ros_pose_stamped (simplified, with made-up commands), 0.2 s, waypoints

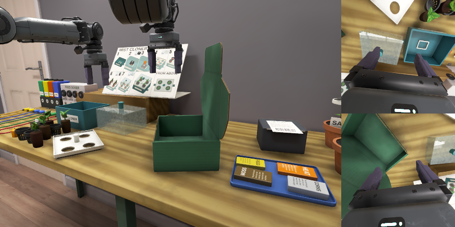R 452 -43 269, 0 0 -100, -3 100 0, 94. L 429 297 215, 0 0 -100, 0 100 0, 94. Base. Camera -164 -454 294, 82 52 -24, 53 -85 -2
right_pose: {position: {x: 0.4524, y: -0.0430, z: 0.2691}, orientation: {x: -0.017, y: 1.000, z: 0.000, w: 0.000}}
right_gripper: {position: 0.0940}
left_pose: {position: {x: 0.4291, y: 0.2972, z: 0.2153}, orientation: {x: 0.000, y: 1.000, z: 0.000, w: 0.000}}
left_gripper: {position: 0.0940}
base: {forward: 0.0000, left: 0.0000, turn_left: 0.000}

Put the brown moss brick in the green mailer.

right_pose: {position: {x: 0.4239, y: -0.0728, z: 0.2491}, orientation: {x: -0.070, y: 0.998, z: 0.000, w: 0.000}}
right_gripper: {position: 0.0630}
left_pose: {position: {x: 0.4282, y: 0.2966, z: 0.2148}, orientation: {x: 0.000, y: 1.000, z: 0.000, w: 0.000}}
base: {forward: 0.0002, left: 0.0003, turn_left: -0.001}
